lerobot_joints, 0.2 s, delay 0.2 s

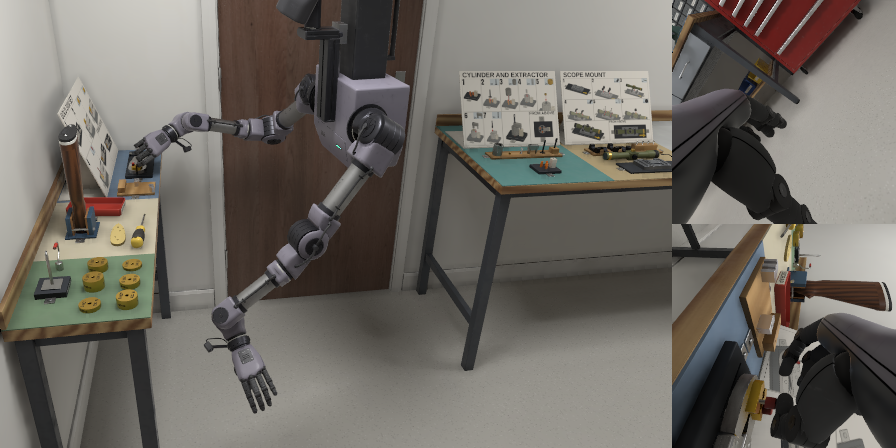R joints 9 49 101 73 -40 -84, 608 -461 833, 79 -23 -57, 37 92 14, 7, tips 13 31 107, 22 63 109, 5 43 74, -11 40 66, -27 38 60. L joints 32 3 25 127 76 -77, 449 371 451, -22 27 -94, -7 -96 -26, 96, tips 15 12 123, 26 -105 124, 5 -106 125, -16 -106 122, -40 -102 103. Torso joints 295. Base. Camera 801 1539 1655, -39 -79 -47, -91 41 6
{"right_j1.pos": 8.9, "right_j2.pos": 48.7, "right_j3.pos": 100.7, "right_j4.pos": 72.7, "right_j5.pos": -40.3, "right_j6.pos": -83.7, "right_grip.pos": 8, "right_thumb_x.pos": 13.2, "right_thumb_y.pos": 30.9, "right_thumb_z.pos": 107.3, "right_index_x.pos": 22.4, "right_index_y.pos": 63.1, "right_index_z.pos": 109.3, "right_middle_x.pos": 5.0, "right_middle_y.pos": 43.3, "right_middle_z.pos": 73.9, "right_ring_x.pos": -11.3, "right_ring_y.pos": 40.0, "right_ring_z.pos": 65.9, "right_little_x.pos": -27.0, "right_little_y.pos": 37.6, "right_little_z.pos": 59.6, "left_j1.pos": 32.5, "left_j2.pos": 2.9, "left_j3.pos": 25.4, "left_j4.pos": 127.4, "left_j5.pos": 76.2, "left_j6.pos": -76.9, "left_grip.pos": 100, "left_thumb_x.pos": 15.0, "left_thumb_y.pos": 12.0, "left_thumb_z.pos": 123.1, "left_index_x.pos": 25.9, "left_index_y.pos": -105.4, "left_index_z.pos": 124.4, "left_middle_x.pos": 5.0, "left_middle_y.pos": -106.2, "left_middle_z.pos": 125.3, "left_ring_x.pos": -16.1, "left_ring_y.pos": -106.3, "left_ring_z.pos": 121.7, "left_little_x.pos": -39.7, "left_little_y.pos": -102.0, "left_little_z.pos": 103.2, "t1.pos": 295.0, "forward.pos": 0.0, "left.pos": 0.0, "turn_left.pos": 0.0}

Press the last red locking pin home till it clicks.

{"right_j1.pos": 7.9, "right_j2.pos": 48.3, "right_j3.pos": 100.6, "right_j4.pos": 72.9, "right_j5.pos": -39.7, "right_j6.pos": -84.3, "right_grip.pos": 9, "right_thumb_x.pos": 18.0, "right_thumb_y.pos": 28.7, "right_thumb_z.pos": 109.1, "right_index_x.pos": 22.3, "right_index_y.pos": 63.2, "right_index_z.pos": 109.2, "right_middle_x.pos": 5.0, "right_middle_y.pos": 43.3, "right_middle_z.pos": 74.0, "right_ring_x.pos": -11.4, "right_ring_y.pos": 40.0, "right_ring_z.pos": 66.0, "right_little_x.pos": -27.3, "right_little_y.pos": 37.5, "right_little_z.pos": 59.7, "left_j1.pos": 31.1, "left_j2.pos": 3.1, "left_j3.pos": 27.9, "left_j4.pos": 127.8, "left_j5.pos": 76.9, "left_j6.pos": -78.0, "left_grip.pos": 100, "left_thumb_x.pos": 15.0, "left_thumb_y.pos": 11.9, "left_thumb_z.pos": 123.1, "left_index_x.pos": 25.9, "left_index_y.pos": -105.4, "left_index_z.pos": 124.4, "left_middle_x.pos": 5.0, "left_middle_y.pos": -106.2, "left_middle_z.pos": 125.3, "left_ring_x.pos": -16.1, "left_ring_y.pos": -106.3, "left_ring_z.pos": 121.7, "left_little_x.pos": -39.7, "left_little_y.pos": -102.0, "left_little_z.pos": 103.2, "t1.pos": 294.5, "forward.pos": 0.0, "left.pos": 0.0, "turn_left.pos": 0.0}
